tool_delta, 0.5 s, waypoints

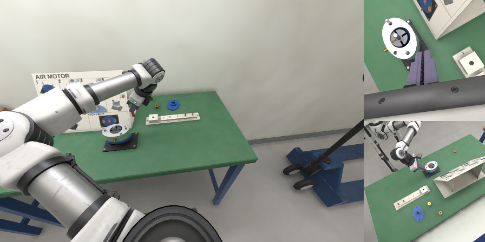R -222 367 468, -56 82 12, 21 0 98, 2. Camera 546, 0 69 73, 100 0 0

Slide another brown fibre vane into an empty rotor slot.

R537448531522500469498
